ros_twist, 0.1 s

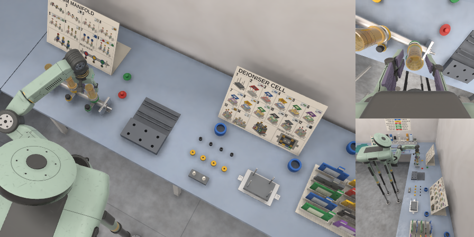R 649 124 164, 0 0 -100, 16 -99 0, 52. Base. Camera -63 -516 1771, 38 12 -92, 25 -97 -2

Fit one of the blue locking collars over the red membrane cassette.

twist: {linear: {x: -0.001, y: -0.007, z: 0.075}, angular: {x: 0.00, y: 0.00, z: 0.05}}
gripper: {position: 0.052}
cmd_vel: {linear: {x: 0.000, y: 0.000}, angular: {z: 0.00}}
